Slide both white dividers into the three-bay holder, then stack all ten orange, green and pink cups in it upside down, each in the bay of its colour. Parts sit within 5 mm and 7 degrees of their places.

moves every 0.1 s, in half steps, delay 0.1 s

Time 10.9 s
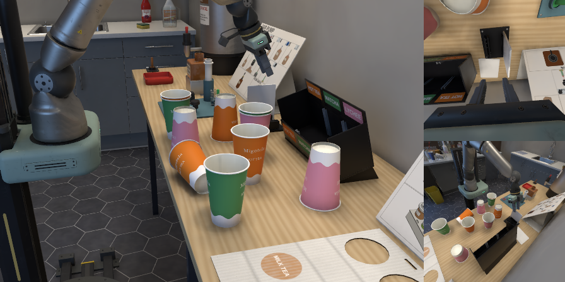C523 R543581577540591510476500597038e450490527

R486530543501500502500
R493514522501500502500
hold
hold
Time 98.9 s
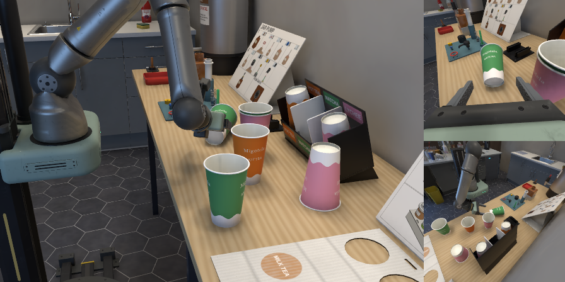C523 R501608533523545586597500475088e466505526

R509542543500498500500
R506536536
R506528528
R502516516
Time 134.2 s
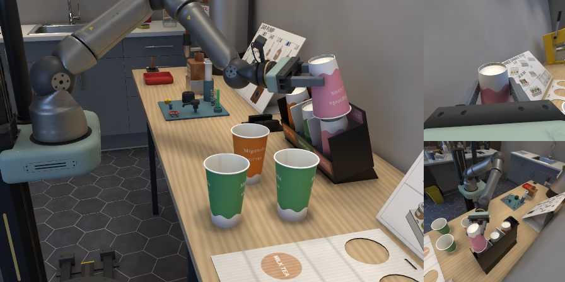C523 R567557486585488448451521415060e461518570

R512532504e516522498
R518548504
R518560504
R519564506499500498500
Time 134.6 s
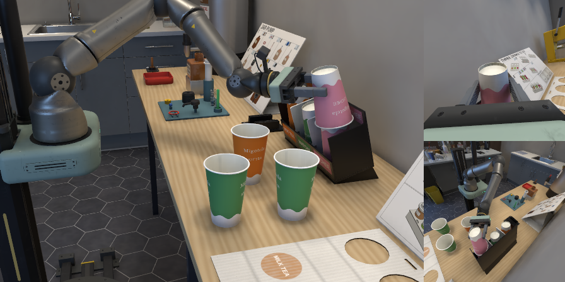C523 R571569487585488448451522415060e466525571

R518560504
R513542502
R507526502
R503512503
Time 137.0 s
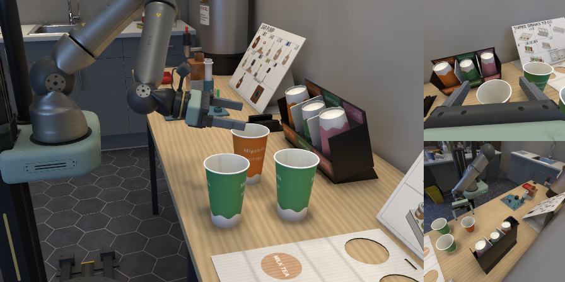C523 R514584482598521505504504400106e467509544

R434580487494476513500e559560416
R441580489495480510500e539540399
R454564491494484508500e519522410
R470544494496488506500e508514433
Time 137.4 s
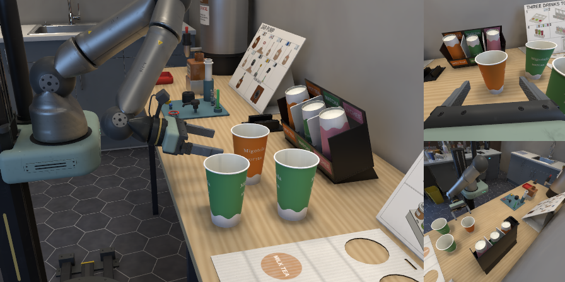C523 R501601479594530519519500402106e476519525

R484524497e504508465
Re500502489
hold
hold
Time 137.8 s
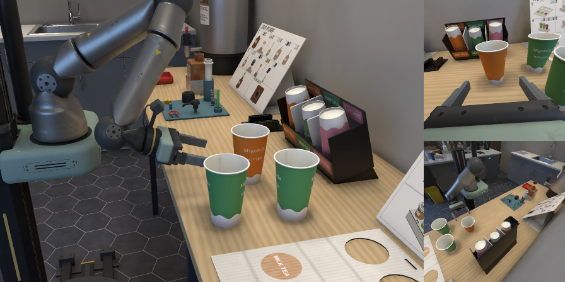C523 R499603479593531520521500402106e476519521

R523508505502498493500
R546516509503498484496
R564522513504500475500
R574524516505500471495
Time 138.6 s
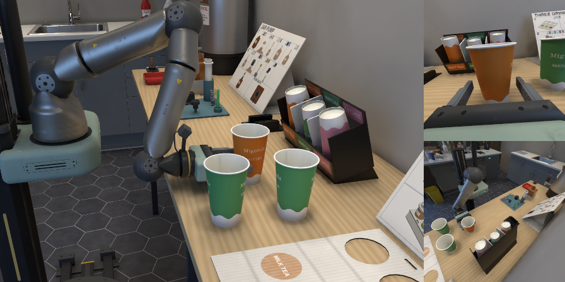C523 R525611485598501522522500402092e483533517

R525504504
R509502501
hold
hold
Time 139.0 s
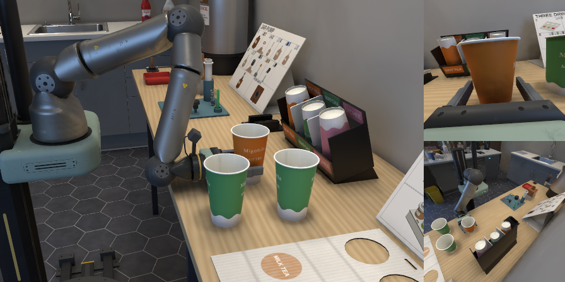C523 R527611485598500522522500402092e483534517

R498500501500500500470
hold
R500500500
hold
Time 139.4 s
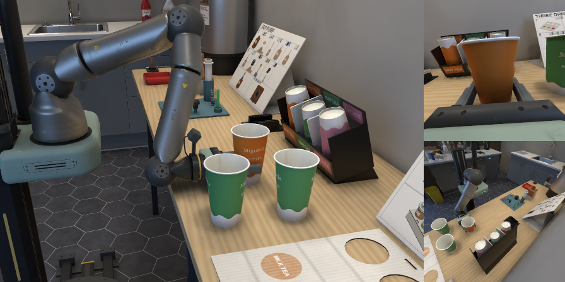C523 R527611485598500522522500402065e483534517

hold
hold
hold
R502482506509504501500
R507462513520506502500
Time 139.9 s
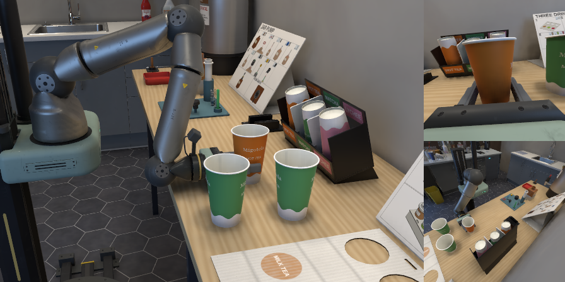C523 R527611485598500522522501402063e483532518

R512456521537508504500
R516460526554512504500
R517460530561514504500
R517460530563512503500
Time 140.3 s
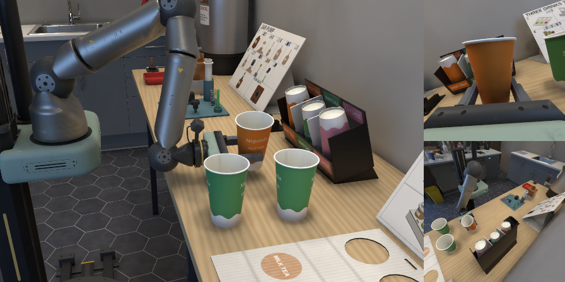C523 R530601491599497512512539409063e476518518

R517460530564512501500
R517462530564512501500
R518460532563510499500
R516460533562510495500e463458492
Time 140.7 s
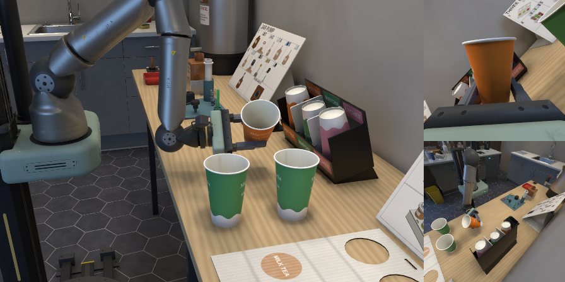C523 R534592498600494501505578438063e467507518

R517460530561510493500
R517460530563510493500
R516460533562510491500
R516460533562508489500
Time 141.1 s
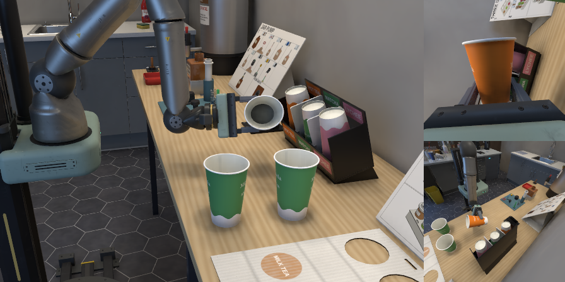C523 R537584504599491490506597476063e460500517

R518462532561508487500
R518460532562508484500
R516460533562508483500
R515460531559506481500e485488499
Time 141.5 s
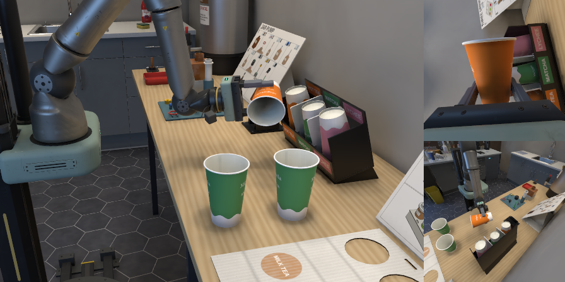C523 R541575512597488479517596523063e456496518

R518460532560506479500e489490498
R518458532560506477500e492492501
R516460533557504476500
R516460533559504475500
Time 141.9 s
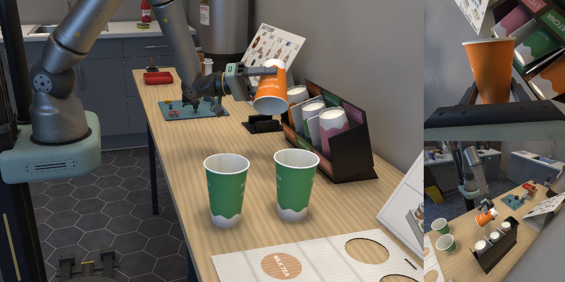C523 R545566519593484468533571562063e454494518

R516460533558504473500
R516462535555504470500
R516470533554504468500
R516476533554502468500
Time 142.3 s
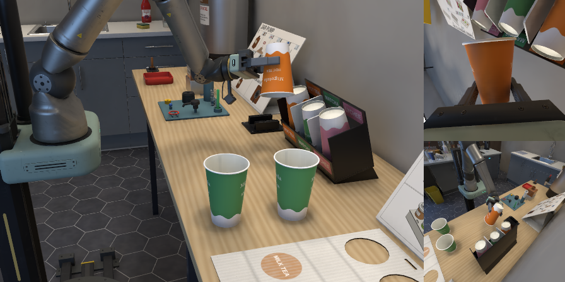C523 R548557526588481457546528584063e455495520

R516490533554502466500e532528499
R518506532548502466500e544540499
R528514524530500477500
R534514518515500488500
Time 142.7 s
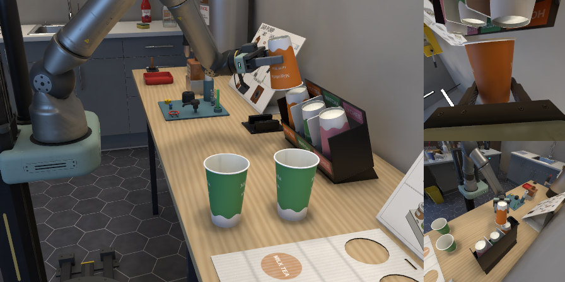C523 R553557534582478448549481585063e463502520

R522508509
hold
R499498498
hold
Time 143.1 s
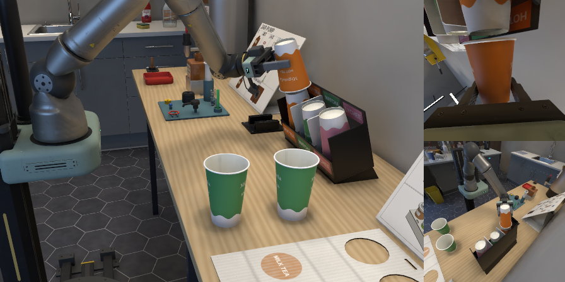C523 R556558535582478447549478585063e465505521

hold
hold
R510524503
R519548506
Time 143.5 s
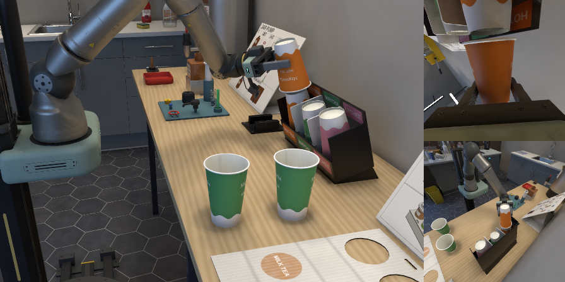C523 R557560535582478447549478585063e467506521

R524570508
R524578507
R521568505e537556504
R514544504
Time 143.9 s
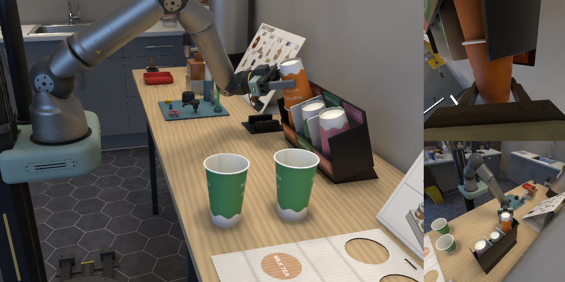C523 R563576536582478447549479585063e476519524

R505522502
R503508501502498499518
R500502500
R500500500500500500500
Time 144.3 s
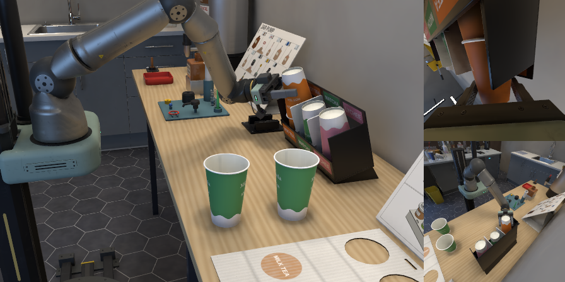C523 R563578536582478448548478585081e477521524

hold
hold
hold
R481488507
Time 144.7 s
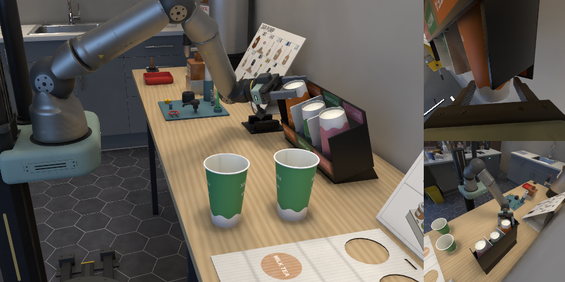C523 R563578537582478447548478585081e477521524

R463474511502500499500
R461468497516500492500
R470474475533500486500
R477492457546498480500
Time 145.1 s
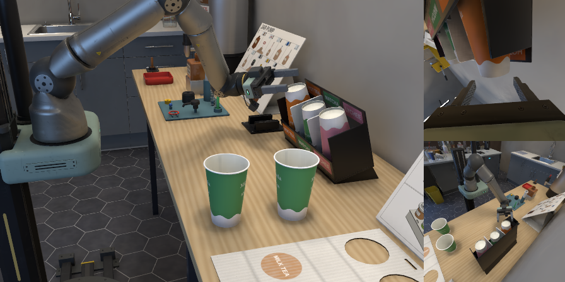C523 R556572535581481445546465581081e473514521

R478512449555498474503
R482524443558500471500e501512436
R482526443558502471504
R482526443555504470500
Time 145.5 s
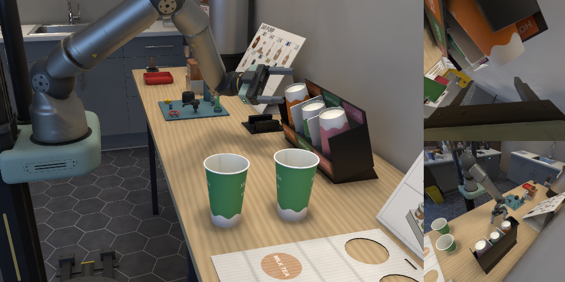C523 R550577522578491438532421552086e472516508

R481526445554504468500
R481528445554506468500
R480528443554508468505
R481526445554508466500e488510455
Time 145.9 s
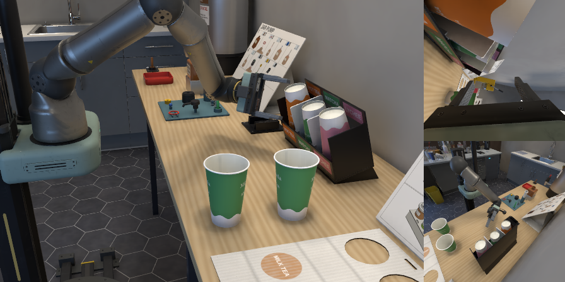C523 R546583509573500432511401512091e471520495

R481528445551510465503e487510458
R481528445551512463500
R481528445551512463500
R480526448551514463500e485518450
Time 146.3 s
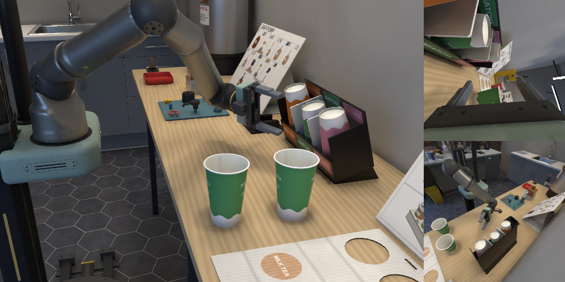C523 R542589498569507428486404478094e468524483

R481526447548516462505e484510459
R481526447548516462500e480518454
R481528445548518462503e476530443
R481528445546518461500e474538439
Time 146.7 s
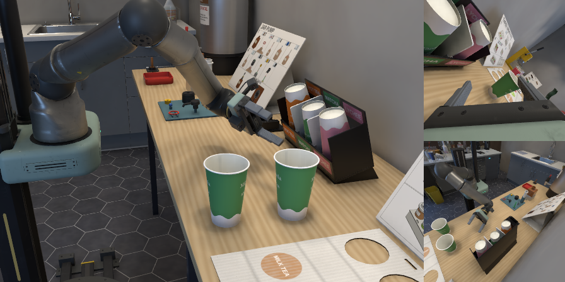C523 R538595486562516423456427448102e463528472

R481526447543520459500e472540440
R480526448543522459500e471544442
R480526450543522459505
R480526450541524460500
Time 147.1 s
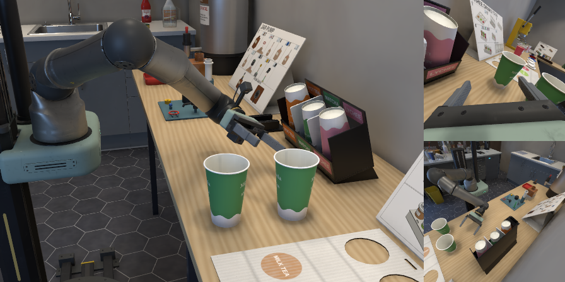C523 R534600475556524421429465439107e457538459

R481524452537524461500
R487520462529518469500
R491514474520512478500
R495508487511508488500
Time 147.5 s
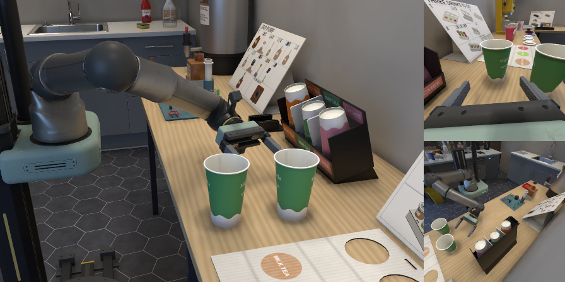C523 R530605466551530419416498446107e450546451

hold
hold
hold
R510508481496500499500
R523518462492500496495
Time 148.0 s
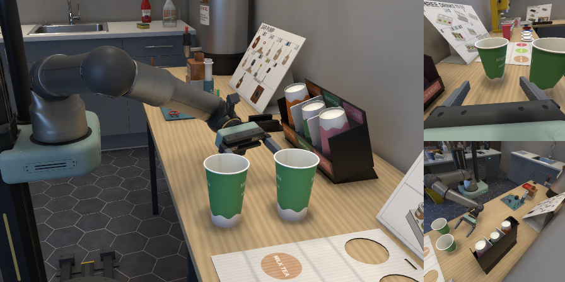C523 R531605465550530419415500447107e450547450

R531526449489498493500
R536528441487498492492
R539526437487500492500
R537524442489500493495
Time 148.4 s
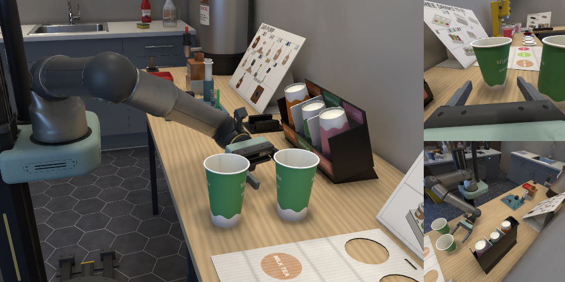C523 R538611453552520417415500447097e452552450

R528516452492500494500
R521508463494500496500
R514506478
hold
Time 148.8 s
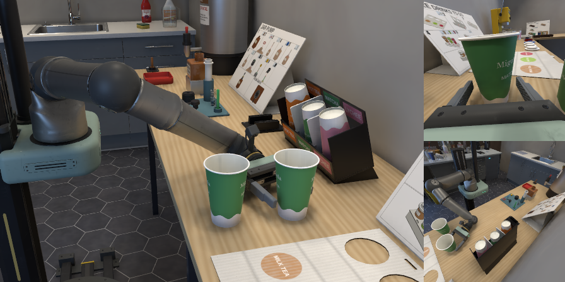C523 R544614443552513416415500447092e453555450

hold
R500500500498498501469
hold
R500500500500500500500
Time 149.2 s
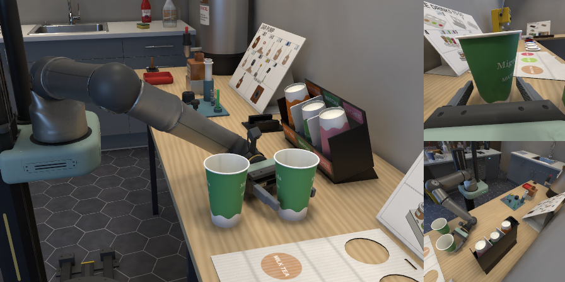C523 R544614443553513416415499447068e453555450

hold
hold
hold
hold
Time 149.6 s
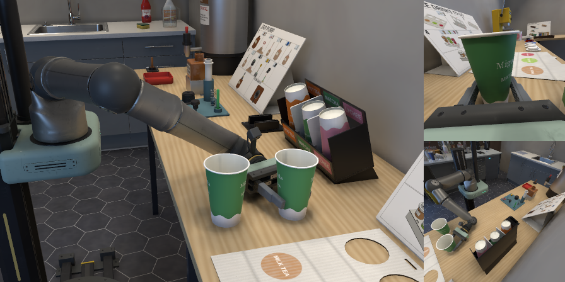C523 R544614443553513416415500447063e453555450

R502476506496496506500e496486499
R503452514488492513500
R505436526474484524500
R511430538464474536500
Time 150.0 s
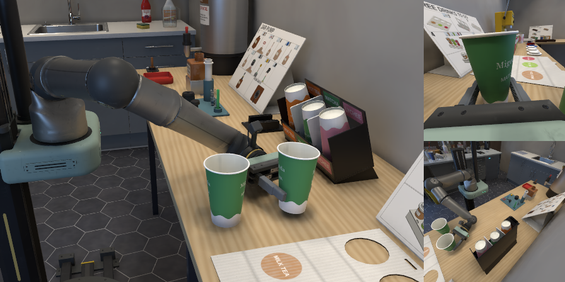C523 R545605446557510419420485442062e452546451

R513424542456472539500
R511424543452474538500
R512426545449474537500
R512424547449474535500
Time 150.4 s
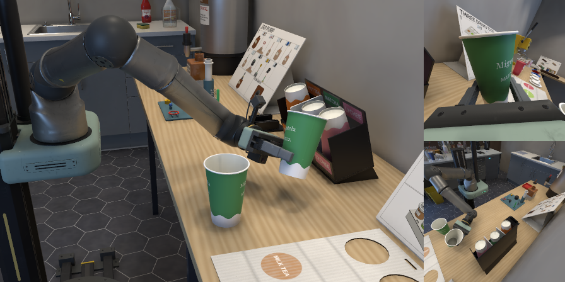C523 R547591455570503429440447440061e451526460

R512426545447476531500
R510432547447478529500
R510444547444480526500
R510454547443480524500
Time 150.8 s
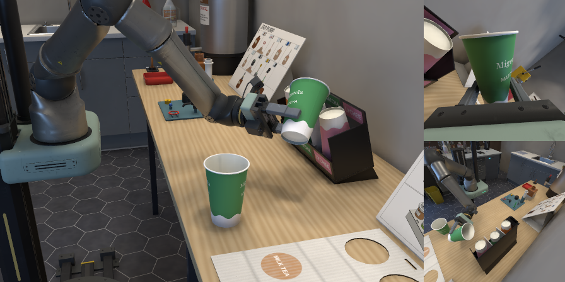C523 R550575465582494443467414461061e448510472

R512460547442482521500e494464538
R510462547438482517500e497472535
R511468549438484516500e500474536
R509466550439484513500
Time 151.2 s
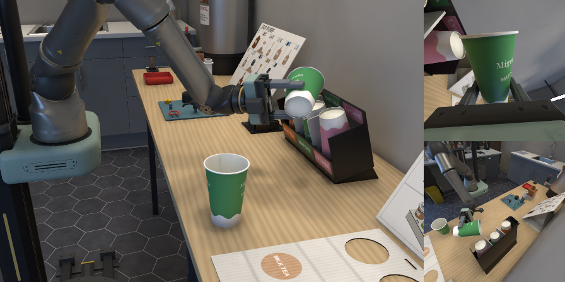C523 R552565477591483463485401508061e448503481

R509466550438486509500
R507466550434488506500
R510468552435490502500
R507470550436490499500
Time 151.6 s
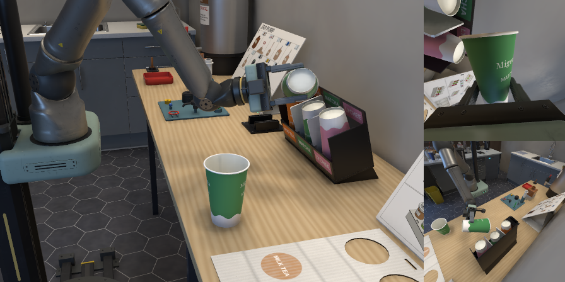C523 R554559488595476480488413549061e448498489

R508474552435492495500
R508480552433494492500
R508492552435494489500
R506504553438496486500
